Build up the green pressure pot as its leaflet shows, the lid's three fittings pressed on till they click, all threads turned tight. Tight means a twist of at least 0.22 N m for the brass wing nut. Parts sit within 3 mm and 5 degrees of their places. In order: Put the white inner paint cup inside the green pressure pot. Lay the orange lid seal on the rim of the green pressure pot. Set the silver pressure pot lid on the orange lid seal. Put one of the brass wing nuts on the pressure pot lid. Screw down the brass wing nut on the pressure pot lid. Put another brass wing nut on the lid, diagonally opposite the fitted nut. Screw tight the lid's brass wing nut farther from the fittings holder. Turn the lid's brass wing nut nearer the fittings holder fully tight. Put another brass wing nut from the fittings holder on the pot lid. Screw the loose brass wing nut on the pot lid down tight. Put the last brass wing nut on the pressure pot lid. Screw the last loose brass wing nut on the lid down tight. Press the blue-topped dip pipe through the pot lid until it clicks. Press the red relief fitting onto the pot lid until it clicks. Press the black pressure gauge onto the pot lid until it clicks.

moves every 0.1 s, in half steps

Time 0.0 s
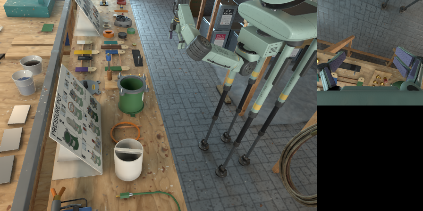C543 R545679589500600500545500411120e561638502

hold
B504500500
B515500500
B529500500
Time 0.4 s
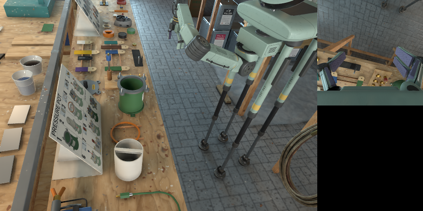C543 R542679587499600500545500411120e559638501

B542500500
B552501500
B558501500
B559500500
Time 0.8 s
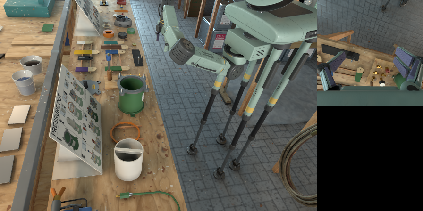C543 R524679577500600500545500411120e540638491

B556500500
B550500499
B540501499
B528501500
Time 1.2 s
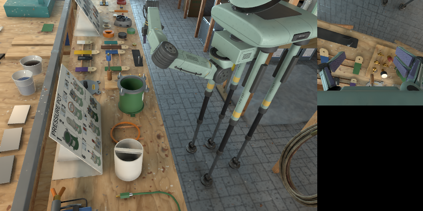C543 R502679567500600500545500411120e520638481

B515500500
hold
hold
hold
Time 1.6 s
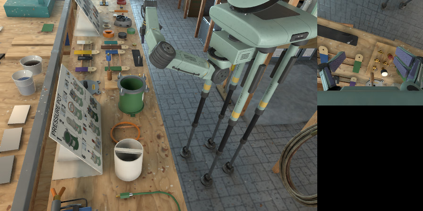C543 R501679566500600500545500411120e516638479

hold
hold
hold
R502470484500482500460
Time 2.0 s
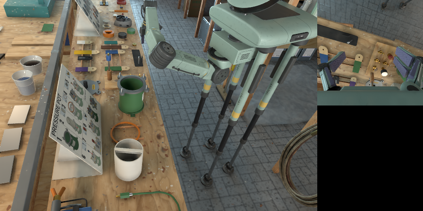C543 R501678566500600500546500411120e517638479

R503444460499462502460
R504456422501452503460
R506482391501448503460
R505498376502448501460
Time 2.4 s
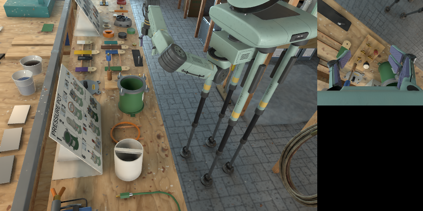C543 R501671550498600500572502430099e526633466

R506502374500450500460
R507504372500450500460
R507504376500452500460
R506504374500450500465
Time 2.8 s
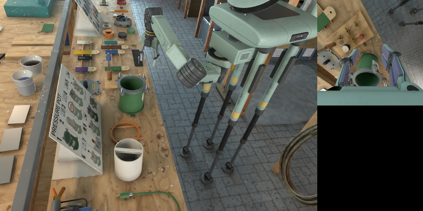C543 R503671519497600501594503466058e545635445

R505504376499450502500
R504504373499450502500
R503504375502452501500
R498504373502450501500
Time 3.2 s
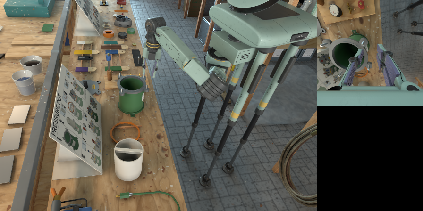C543 R504672491495600501600505504037e565640432

R494504376502450501500
R491504379502450501500
R489504373499450502500
R486502375499450502500
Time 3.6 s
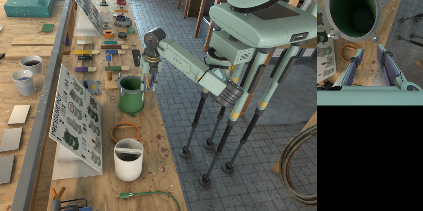C543 R502673464494600501591505541037e581643427

R481504377502450501500
R477504375504450501500
R476504379501452503500
R472504378501450503500
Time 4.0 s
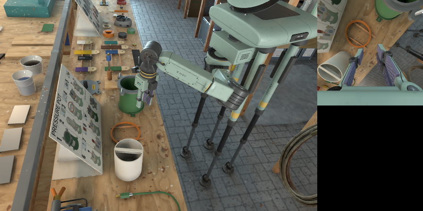C543 R498674437493600501569504572037e586645426

R471504381501452503500
R470504379501450503500
R470502379501450503500
R470502379501452503500
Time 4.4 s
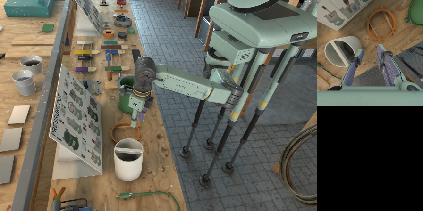C543 R492674410491600502537502593037e581645426

R469504381501452503500
R471510386501454503500
R473514397501458503500
R482516442499476502500
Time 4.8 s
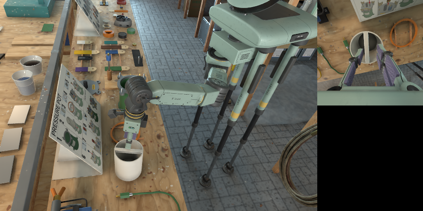C543 R487676387490599502505499600037e568645429

R491516479
R496510499
R497504501
R497502501
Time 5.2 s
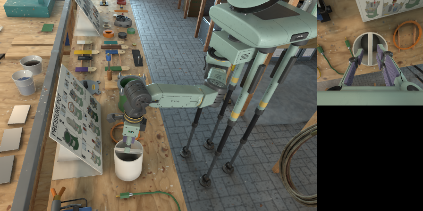C543 R486678386489599501505500600037e566646429

R497502501500500500500
hold
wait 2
R502508501500498500500
R504520501
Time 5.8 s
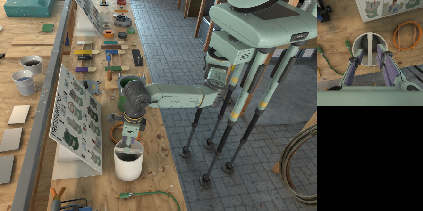C543 R486679386489599501504500600037e567647429

R504532501
R503540499
R501542498
R500542500
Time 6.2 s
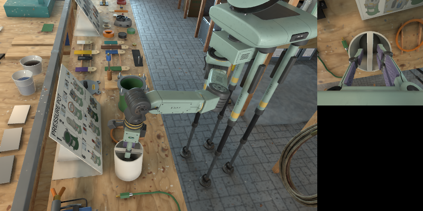C543 R487687386490599501504500600037e570651427

R500528500
R502514501
hold
R500502500
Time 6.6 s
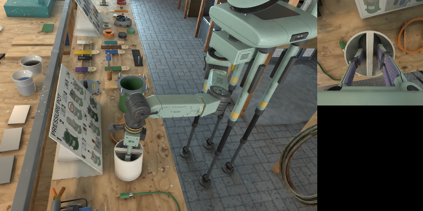C543 R487691386489599501504500600037e571653426

R498502499500500500464
R500500500
hold
hold
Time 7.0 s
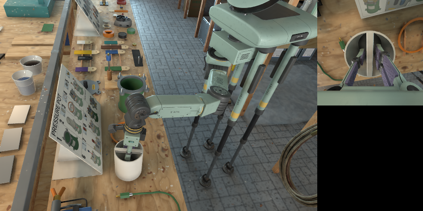C543 R487692386489599500503500600023e571653426

hold
hold
hold
hold
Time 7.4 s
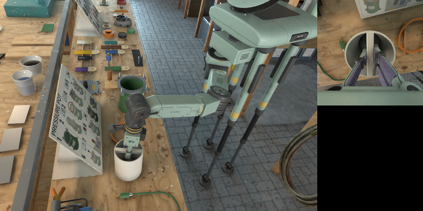C543 R487692386490599501503500600013e571653426

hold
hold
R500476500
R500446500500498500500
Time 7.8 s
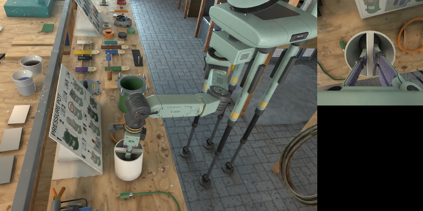C543 R487691386490599501503500600013e571652426

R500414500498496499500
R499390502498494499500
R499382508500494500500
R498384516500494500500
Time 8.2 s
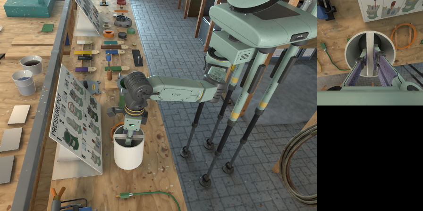C543 R487671386490599500500500600013e563641432

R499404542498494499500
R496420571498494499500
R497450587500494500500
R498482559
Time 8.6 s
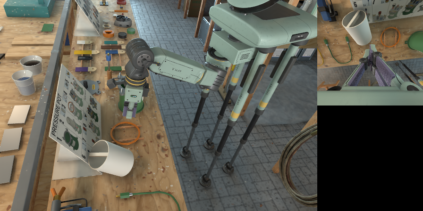C543 R486650400489599499495501600000e564631436

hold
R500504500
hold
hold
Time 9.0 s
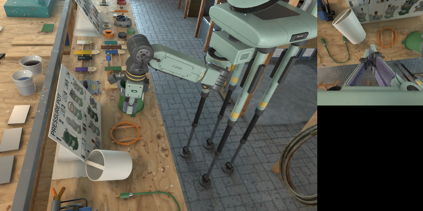C543 R486650403489599499495500600000e566631436

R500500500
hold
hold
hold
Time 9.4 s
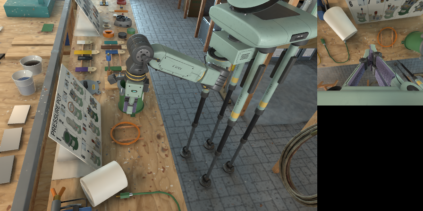C543 R486650403489599499495500600000e565631436

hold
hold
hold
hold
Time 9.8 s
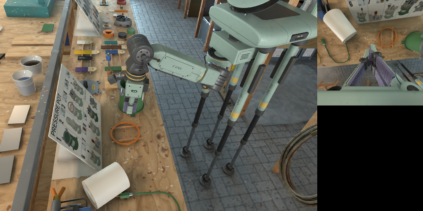C543 R486650403489599499495500600000e566631436

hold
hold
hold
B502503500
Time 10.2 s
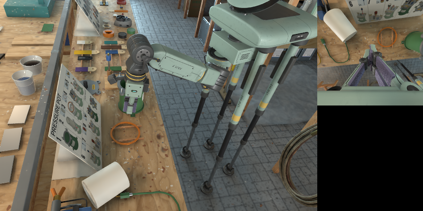C543 R486650403489599499495500600000e566631436

B504508500
B508514500
B511520500
B515526499
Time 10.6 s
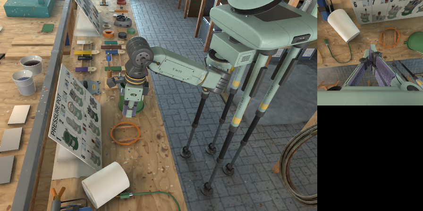C543 R486650397489599499495500600000e565631430

B517531499
B519534499
B521537500
B522539500
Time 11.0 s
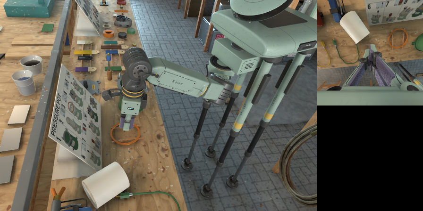C543 R485650380489599499495500600000e564631413

B522540499
B523541499
B523541499
B521538499
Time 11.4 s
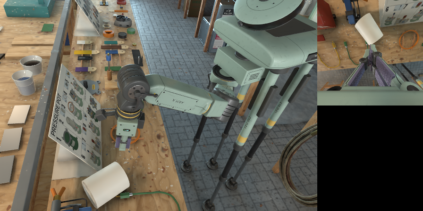C543 R483650359489599500495500600000e563631392

B519535499
B518532500
B516528500
B514524500
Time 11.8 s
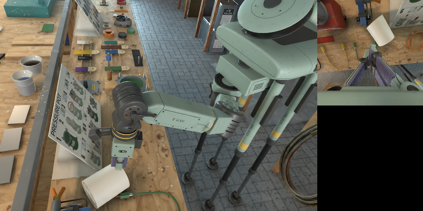C543 R483650345489599500495500600000e562631376

B510518499
B507512499
B503506500
hold
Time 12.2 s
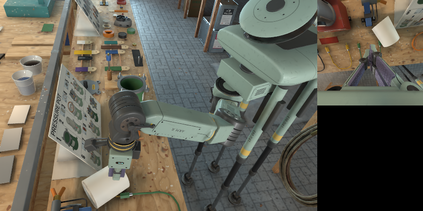C543 R482650337489599500496500600000e562631370

hold
hold
hold
hold
hold
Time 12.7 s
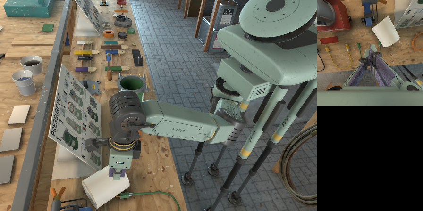C543 R482650337489599499496500600000e562631370

R497504503501498498540
R487528517505486493540
R475556533509472486540
R464578544512460479540
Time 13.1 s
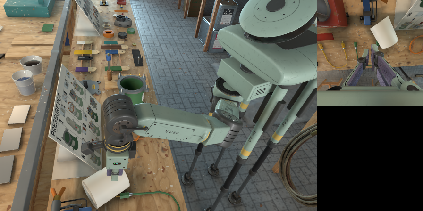C543 R480654340493600501488498599006e558634370

R457588550512454475540
R454592553510452474540
R456592554508452473540
R463586548505458474540
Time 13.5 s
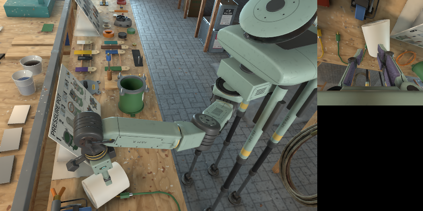C543 R470676352512599512450496587045e544643373

R467582541504466478540
R481554523502480488540
R493528508501492496540
R500508500500500500540
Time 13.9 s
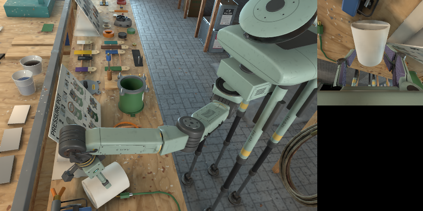C543 R465689358520597517436500577080e536649376

R500504500500500500540
hold
hold
hold
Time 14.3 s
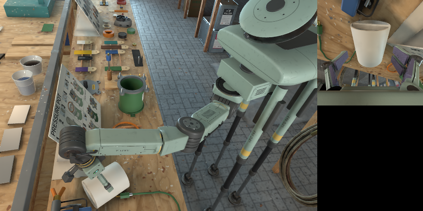C543 R465689358520596517436500576115e536650376

hold
hold
R502516501499502502500e512496492
R504536501e518498486
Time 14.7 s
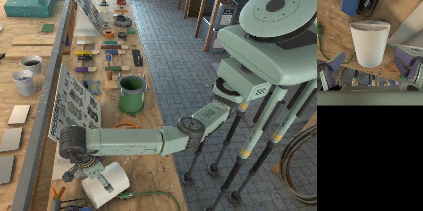C543 R465691358520597516436500577120e537649375

R502554501e515512484
R500566500
R500558500
R500546500
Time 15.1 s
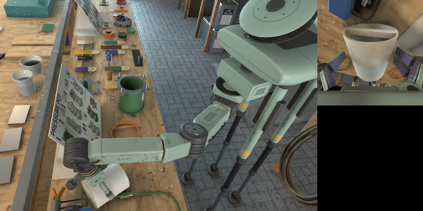C543 R465703358520597516436500577120e540653372

R500534500
R500526500
R500518500
R500512500
